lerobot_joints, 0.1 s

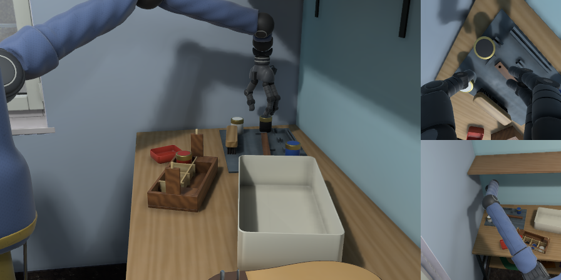R joints -24 117 -105 58 60 46 -51, 50 -1183 120, -1 1 -100, -100 -6 1, 71, tips 0 -47 177, 15 46 178, -15 46 178. Torso joints 546. Base. Camera -1210 -4 616, 76 -56 -34, -60 -80 -1
{"j1.pos": -24.4, "j2.pos": 117.4, "j3.pos": -104.5, "j4.pos": 57.9, "j5.pos": 59.6, "j6.pos": 46.3, "j7.pos": -51.1, "grip.pos": 46, "thumb_x.pos": 0.0, "thumb_y.pos": -47.2, "thumb_z.pos": 176.7, "index_x.pos": 15.2, "index_y.pos": 45.9, "index_z.pos": 178.1, "middle_x.pos": -15.2, "middle_y.pos": 45.7, "middle_z.pos": 177.9, "t1.pos": 546.1, "forward.pos": 0.0, "left.pos": 0.0, "turn_left.pos": 0.0}

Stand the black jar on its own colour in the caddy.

{"j1.pos": -20.1, "j2.pos": 112.6, "j3.pos": -103.7, "j4.pos": 47.8, "j5.pos": 59.1, "j6.pos": 50.9, "j7.pos": -51.1, "grip.pos": 47, "thumb_x.pos": 0.0, "thumb_y.pos": -47.5, "thumb_z.pos": 176.7, "index_x.pos": 15.2, "index_y.pos": 46.3, "index_z.pos": 178.2, "middle_x.pos": -15.2, "middle_y.pos": 45.8, "middle_z.pos": 177.9, "t1.pos": 545.9, "forward.pos": -0.1, "left.pos": 0.0, "turn_left.pos": 0.0}
